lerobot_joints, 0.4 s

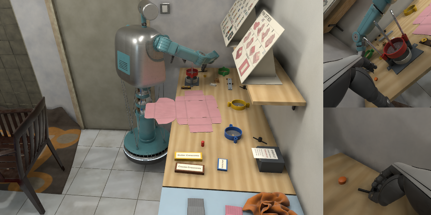R joints 66 23 -66 49 102 -54 -34, 591 -121 23, -24 27 -93, 69 72 3, 14, tips 16 31 124, 21 59 125, 4 60 125. L joints 36 9 -51 127 21 -97 21, 372 -30 135, 3 -2 -100, -71 71 -4, 96, tips 15 12 123, 21 -106 124, 4 -106 125. Torso joints 308. Base. Camera -1024 -1621 988, 51 68 -53, 78 -62 -5
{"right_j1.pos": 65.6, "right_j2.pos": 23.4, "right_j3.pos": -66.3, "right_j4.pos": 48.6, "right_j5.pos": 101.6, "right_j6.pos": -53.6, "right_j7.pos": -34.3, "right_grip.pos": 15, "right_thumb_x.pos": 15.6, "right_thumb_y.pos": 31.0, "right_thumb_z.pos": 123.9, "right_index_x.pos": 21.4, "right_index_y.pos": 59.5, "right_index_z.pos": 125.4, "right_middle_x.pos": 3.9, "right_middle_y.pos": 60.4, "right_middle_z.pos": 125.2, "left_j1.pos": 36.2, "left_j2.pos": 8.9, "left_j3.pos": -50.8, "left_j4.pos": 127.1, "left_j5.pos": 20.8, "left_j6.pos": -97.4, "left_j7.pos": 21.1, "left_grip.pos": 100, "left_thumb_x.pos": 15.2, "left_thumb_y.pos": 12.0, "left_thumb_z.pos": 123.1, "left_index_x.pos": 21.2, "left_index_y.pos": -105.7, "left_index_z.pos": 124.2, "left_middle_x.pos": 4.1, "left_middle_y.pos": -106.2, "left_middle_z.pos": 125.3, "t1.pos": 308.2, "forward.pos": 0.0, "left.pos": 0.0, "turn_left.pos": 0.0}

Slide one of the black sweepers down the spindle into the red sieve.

{"right_j1.pos": 68.0, "right_j2.pos": 26.9, "right_j3.pos": -69.5, "right_j4.pos": 55.3, "right_j5.pos": 101.9, "right_j6.pos": -52.1, "right_j7.pos": -27.6, "right_grip.pos": 0, "right_thumb_x.pos": 16.3, "right_thumb_y.pos": 41.2, "right_thumb_z.pos": 121.2, "right_index_x.pos": 20.9, "right_index_y.pos": 52.9, "right_index_z.pos": 123.0, "right_middle_x.pos": 4.1, "right_middle_y.pos": 56.6, "right_middle_z.pos": 123.9, "left_j1.pos": 36.3, "left_j2.pos": 8.8, "left_j3.pos": -50.8, "left_j4.pos": 127.2, "left_j5.pos": 20.9, "left_j6.pos": -97.6, "left_j7.pos": 21.1, "left_grip.pos": 100, "left_thumb_x.pos": 15.2, "left_thumb_y.pos": 12.0, "left_thumb_z.pos": 123.1, "left_index_x.pos": 21.2, "left_index_y.pos": -105.7, "left_index_z.pos": 124.2, "left_middle_x.pos": 4.1, "left_middle_y.pos": -106.2, "left_middle_z.pos": 125.3, "t1.pos": 307.6, "forward.pos": 0.0, "left.pos": -0.1, "turn_left.pos": 0.0}
